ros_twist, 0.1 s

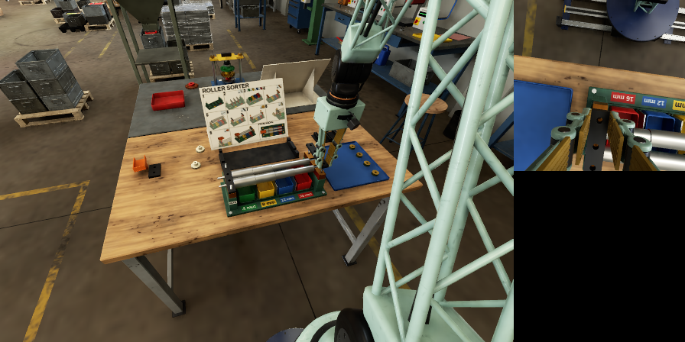R 594 -214 173, -1 0 -100, 0 100 0, 27. Base. Head -15 45. Camera 59 189 738, 68 -18 -71, -26 -97 0

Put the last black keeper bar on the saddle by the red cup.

twist: {linear: {x: 0.000, y: 0.000, z: -0.014}, angular: {x: -0.02, y: -0.03, z: 0.01}}
gripper: {position: 0.018}
cmd_vel: {linear: {x: 0.000, y: 0.000}, angular: {z: 0.00}}
head: {pan: 0.00, tilt: 0.00}
